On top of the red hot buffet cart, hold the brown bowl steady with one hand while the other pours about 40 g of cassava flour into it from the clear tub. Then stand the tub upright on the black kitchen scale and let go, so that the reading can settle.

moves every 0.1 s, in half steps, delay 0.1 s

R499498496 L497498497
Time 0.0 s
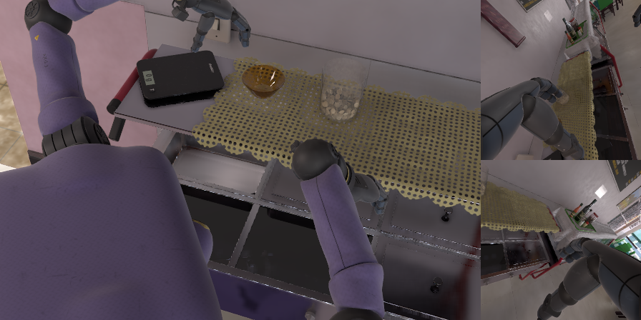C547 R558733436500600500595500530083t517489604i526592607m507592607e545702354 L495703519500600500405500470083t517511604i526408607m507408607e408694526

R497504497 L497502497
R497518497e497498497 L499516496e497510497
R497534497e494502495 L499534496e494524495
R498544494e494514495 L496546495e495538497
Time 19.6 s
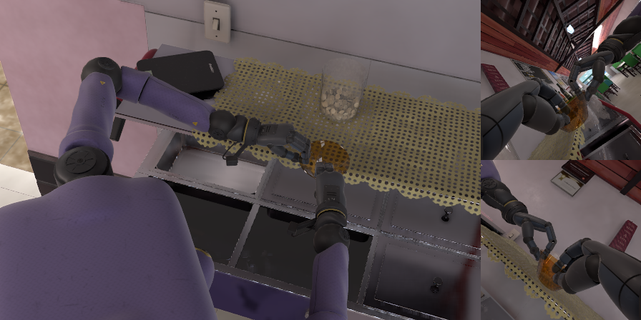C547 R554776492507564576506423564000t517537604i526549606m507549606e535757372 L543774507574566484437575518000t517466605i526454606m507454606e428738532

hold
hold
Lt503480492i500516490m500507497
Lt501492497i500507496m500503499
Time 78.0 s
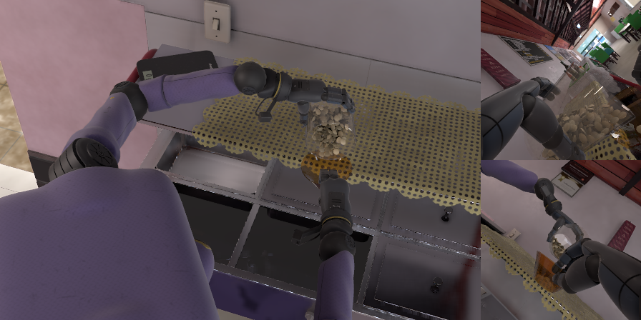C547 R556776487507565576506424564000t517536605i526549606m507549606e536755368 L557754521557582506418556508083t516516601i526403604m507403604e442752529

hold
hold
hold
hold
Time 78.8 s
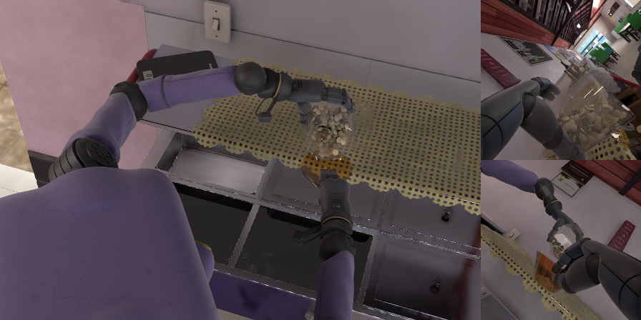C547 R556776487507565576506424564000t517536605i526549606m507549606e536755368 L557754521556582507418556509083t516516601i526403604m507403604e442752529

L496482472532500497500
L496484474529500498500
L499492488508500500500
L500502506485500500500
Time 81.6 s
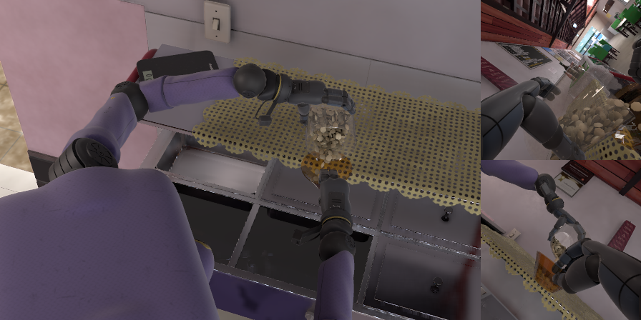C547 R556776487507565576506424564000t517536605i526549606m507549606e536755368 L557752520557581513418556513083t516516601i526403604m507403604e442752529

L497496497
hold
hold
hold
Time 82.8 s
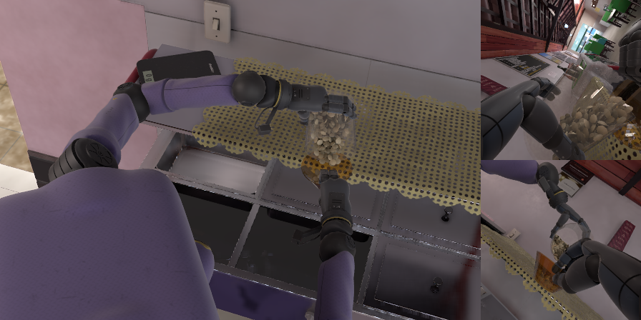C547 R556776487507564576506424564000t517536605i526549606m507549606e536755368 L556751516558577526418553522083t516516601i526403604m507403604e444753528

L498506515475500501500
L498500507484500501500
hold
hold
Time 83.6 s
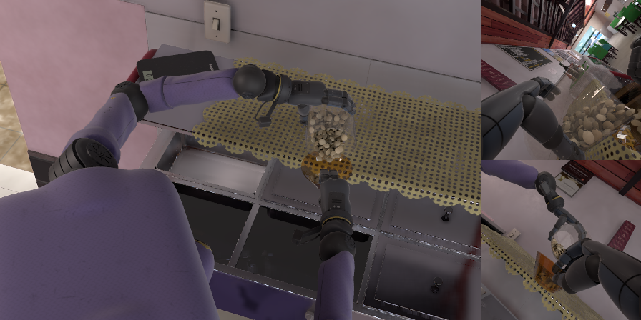C547 R556776487507565576506424564000t517536605i526549606m507549606e536755368 L556752519557581515418555514083t516516601i526403604m507403604e442752529

hold
hold
hold
L497494488510500499500
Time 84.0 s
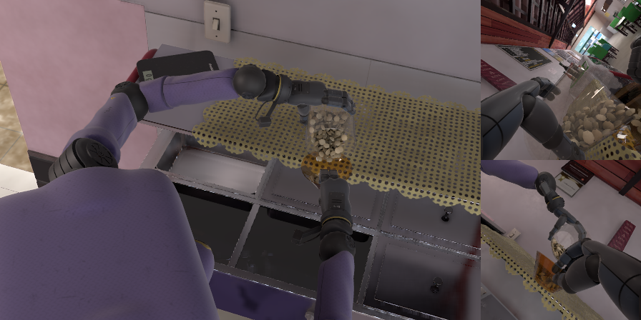C547 R556776487507565576506424564000t517536605i526549606m507549606e536755368 L556752519557581515418555514083t516516601i526403604m507403604e442752529

L497490482520500498500
L498488478523500500500
L496486480520500498500
L496494493504500499500
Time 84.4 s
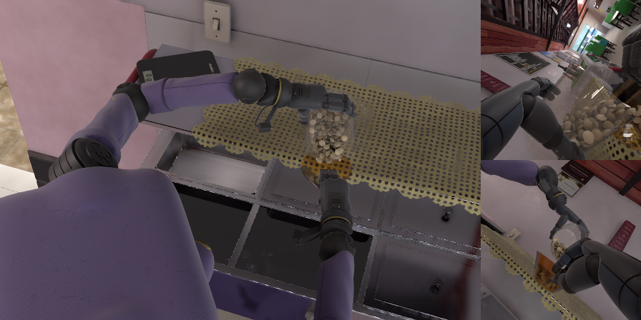C547 R556776487507565576506424564000t517536605i526549606m507549606e536755368 L556751517558578524418554520083t516516601i526403604m507403604e443753528

L498502509484500501500e497492503
L499506517475500501500
L498504515475500501500
L498502507
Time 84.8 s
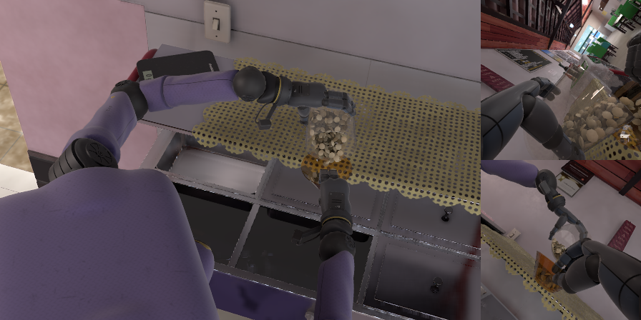C547 R556776487507565576506424564000t517536605i526549606m507549606e536755368 L556752518558580519418555517083t516516601i526403604m507403604e442752529

L498496501496500501500
hold
L496494495500500500500
L496496495
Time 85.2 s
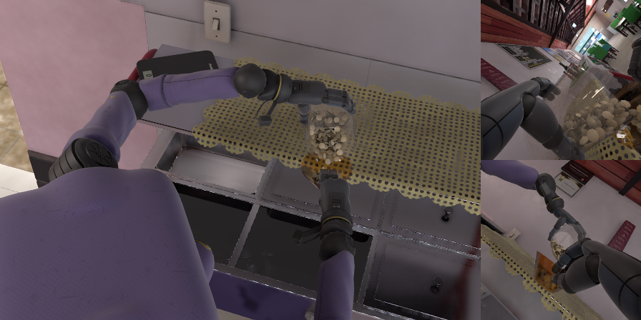C547 R556776487507565576506424564000t517536605i526549606m507549606e536755368 L557752520557581513418555513083t516516601i526403604m507403604e442751529

hold
hold
hold
hold
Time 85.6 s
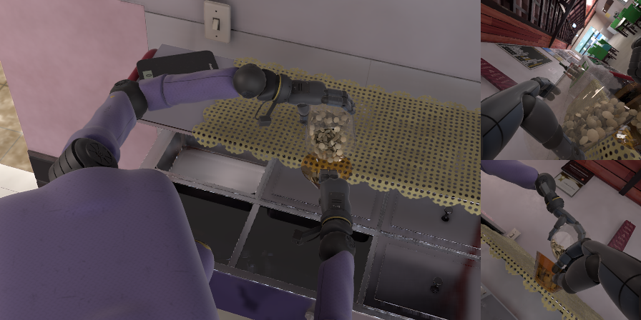C547 R556776487507565576506424564000t517536605i526549606m507549606e536755368 L556752520557581513418555513083t516516601i526403604m507403604e442751529

hold
L497492488510500499500
L496488480520500498500
L497486476524500497500
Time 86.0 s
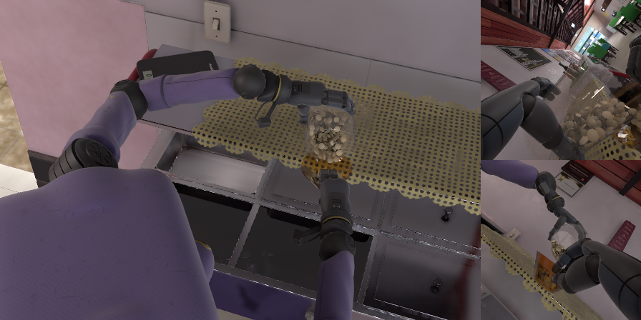C547 R556776487507565576506424564000t517536605i526549606m507549606e536755368 L556752519557580517418555516083t516516601i526403604m507403604e442751529

L498488480520500498500
L498494494504500501500
L498500509486500502500
L498504515475500501500
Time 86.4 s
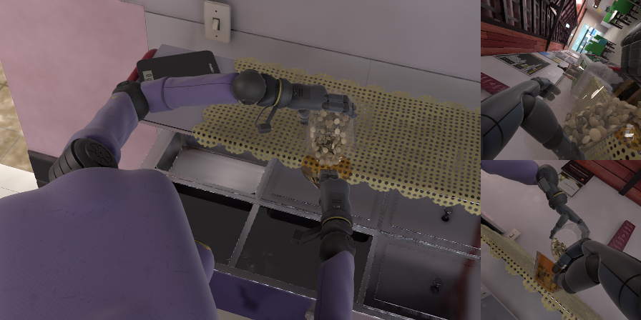C547 R556776487507565576506424564000t517536605i526549606m507549606e536755368 L556751517557578524418554521083t516516601i526403604m507403604e443752529

L498506513475500501500
L498502507485500500500
L498496501
hold
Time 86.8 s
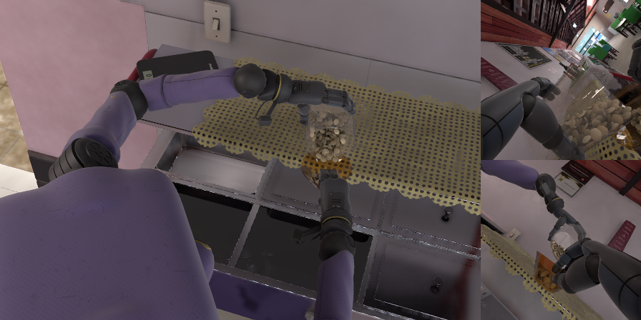C547 R556776488507565576506424564000t517536605i526549606m507549606e536755368 L557753520557581512418556513083t516516601i526403604m507403604e442751529

hold
hold
hold
hold
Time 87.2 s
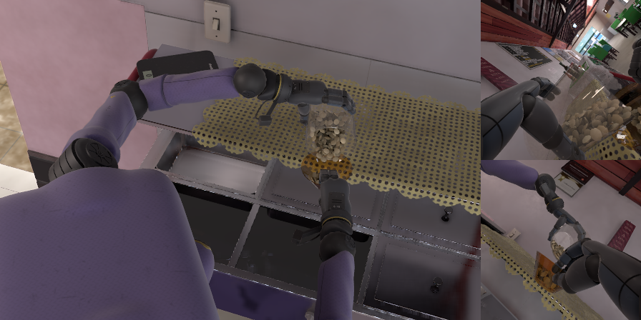C547 R556776487507565576506424564000t517536605i526549606m507549606e536755368 L557752520557581513418556513083t516516601i526403604m507403604e442751529

Rt503518491m500485490
hold
L498498499496500501500
L497500503490500501500
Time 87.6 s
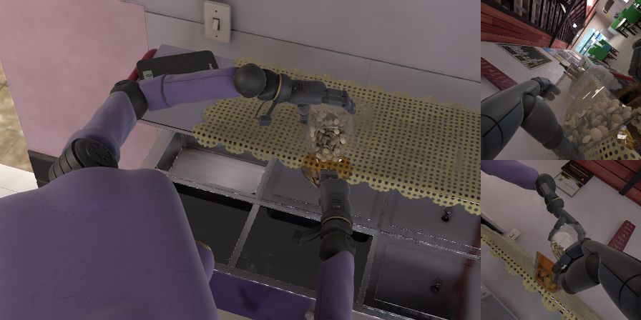C547 R556776487507565576506424564000t517536604i526549606m507549606e536755368 L557753520557581512418555513083t516516601i526403604m507403604e442751529

L498500507484500501500
L499502511477500500500
L498504515469500501500
L499506519465500502500
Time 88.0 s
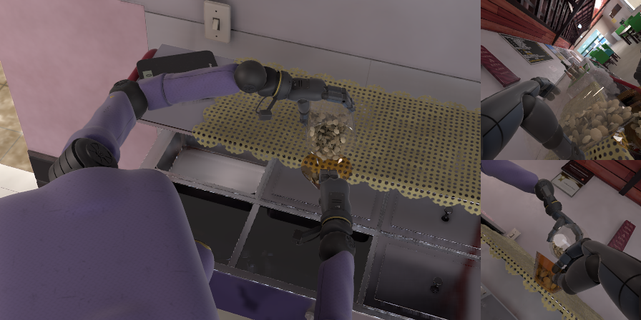C547 R556776487507565576506424564000t517536604i526549606m507549606e536755368 L557754522556583500417556505083t516516601i526403604m507403604e442751529

L500506521465500502500
L499506519463500503500
L497504520463500503500
L496504522463500503500
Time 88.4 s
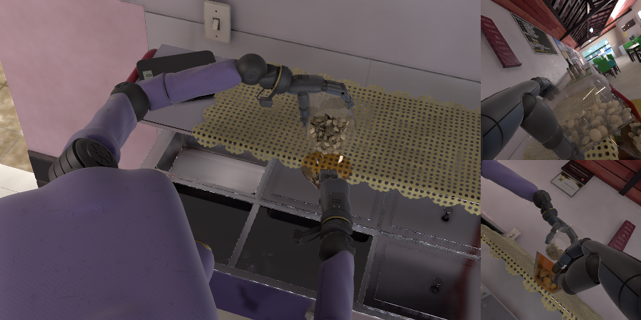C547 R556776487507565576506424564000t517536604i526549606m507549606e536755368 L557756527554581478416553490083t516516601i526403604m507403604e442753529

L490504528463500503500
L479504533465498502500
L465502537470492496500
L454502536475484493500
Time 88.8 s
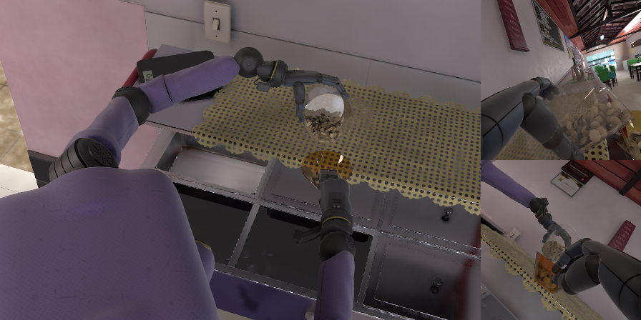C547 R556776487507565576506424564000t517536604i526549606m507549606e536755368 L555757534553573458415548476083t516516601i526403604m507403604e443755528

L451502533480476489500
L454500528483472486500
L449500532485470486500e430478504
L442500536485472486500e430466504
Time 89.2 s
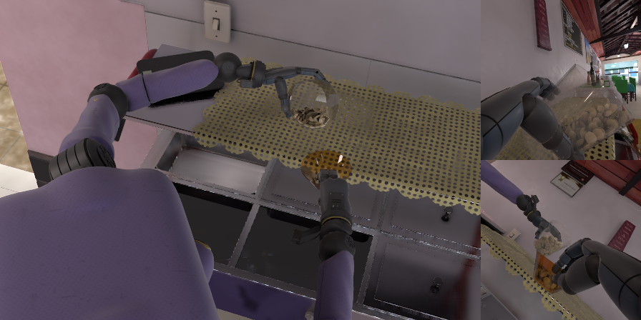C547 R556776487507565576506424564000t517536604i526549606m507549606e536755368 L545759542567562458426549454083t516516601i526403604m507403604e430754529

L445500533486476487500e444472500
L450500529488478489500e455488495
L454502528488480489500e460500491
L452502529488478489500e461508489
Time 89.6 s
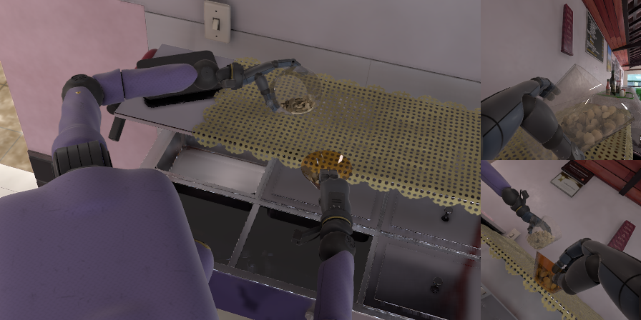C547 R556776487507565576506424564000t517536604i526549606m507549606e536755368 L534759550579551466441550437083t515516601i526403604m507403604e416748529

L448500530488478489500t502480504i500516503m500509502e463516486
L443500533486476487500
L439500539483474486500
L433500541483472486500
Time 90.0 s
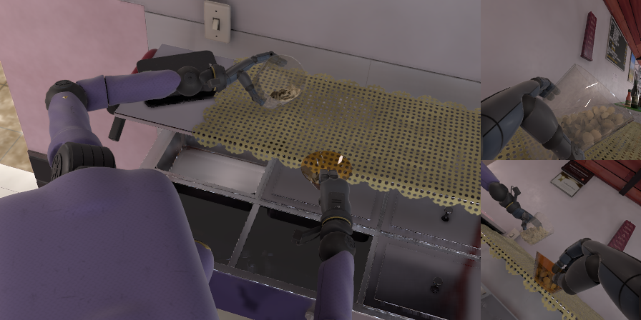C547 R556776487507565576506424564000t517536604i526549606m507549606e536755368 L524760558588541476457547423083t516514602i526402603m507402603e407750526

L433500541483470486500
L435502540485470486500
L435500542485470486500
L435500542483470484500e473518479
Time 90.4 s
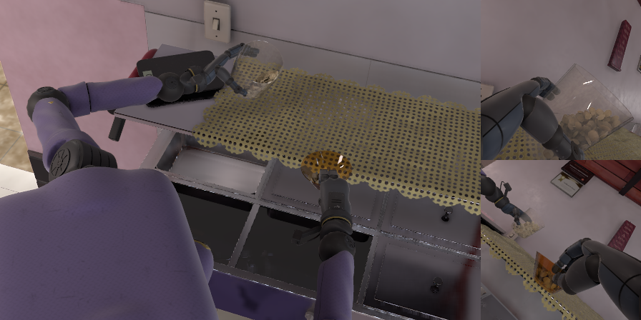C547 R556776487507565576506424564000t517536604i526549606m507549606e536755368 L510761569595530493481540411083t516514602i526402603m507402603e398751521

L435500542483470484500
L435500542483470486500
L435502542483472486500
L437502541485472486500
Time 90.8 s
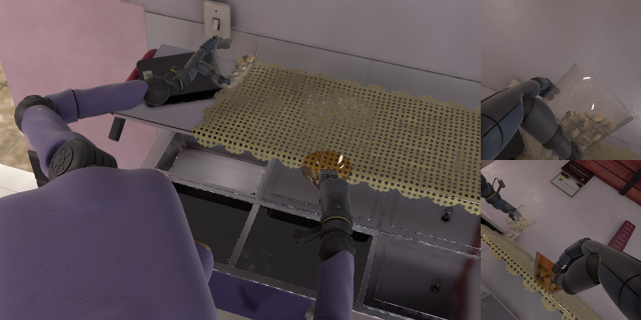C547 R556776487507565576506424564000t517536604i526549606m507549606e536755368 L498762578597521509502530405083t516513602i526402603m507402603e392754517

L437500541485470484500
L439500541483470484500
L442500538483470486500
L451500531483470486500
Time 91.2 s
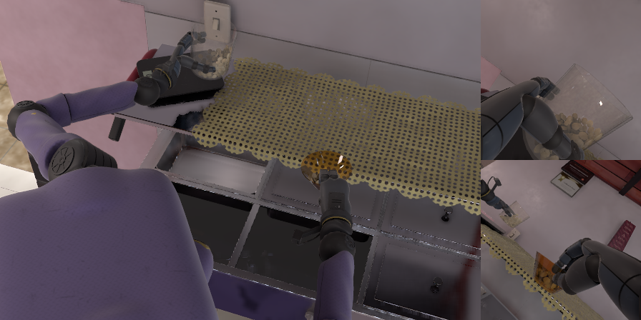C547 R556776487507565576506424564000t517536604i526549606m507549606e536755368 L483763590595512530528515405083t516513602i526401603m507402603e388755514

L463500523485470486500
L463506523488474487500
L456516528491484492500
L458526527494492495500
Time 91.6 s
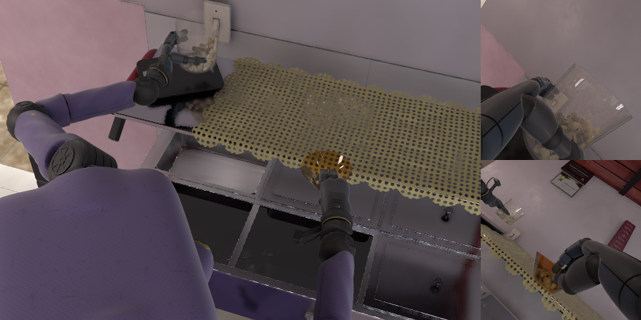C547 R556776487507565576506424564000t517536604i526549606m507549606e536755368 L474765597588507548548502412083t516512603i526401603m507401603e388755513

L473534514
L488532503
L497522497
L499512496
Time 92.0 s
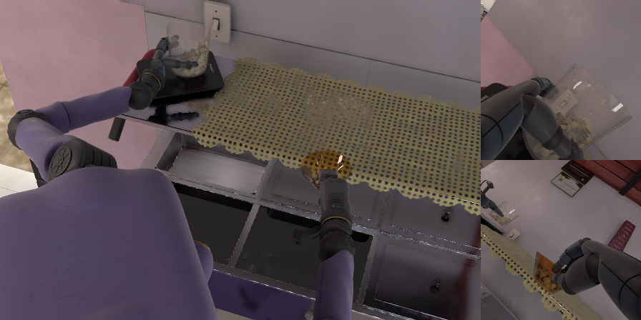C547 R556776487507565576506424564000t517536604i526549606m507549606e536755368 L470772600587507549549499413083t516512603i526401603m507401603e388760511

L499510496
L497508497
hold
hold
